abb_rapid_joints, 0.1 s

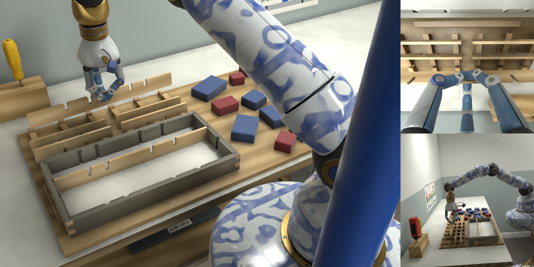R joints -21 52 -11 62 9 67 -49, 635 165 901, 0 0 -100, 50 87 0, 0, tips 0 -6 145, 5 2 146, -11 6 146. Torso joints 506. Base. Camera -208 397 1427, 69 -40 -60, -50 -86 0
MoveAbsJ [-21.3,52.1,-10.5,61.5,9.0,67.3,-48.7], vmax, fine, tool0;
g_MoveTo 0.2;
Set_thumb [0.0,-6.4,144.6];
Set_index [5.2,2.0,145.5];
Set_middle [-10.8,6.1,146.1];
Set_torso [506.0];
Set_base [0.0,0.0,0.0];

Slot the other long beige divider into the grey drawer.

MoveAbsJ [-23.0,47.5,-11.4,68.7,9.4,64.9,-44.6], vmax, fine, tool0;
g_MoveTo 32.1;
Set_thumb [0.0,17.2,127.8];
Set_index [-25.4,-14.4,116.1];
Set_middle [22.6,-12.8,117.2];
Set_base [0.1,0.1,0.0];
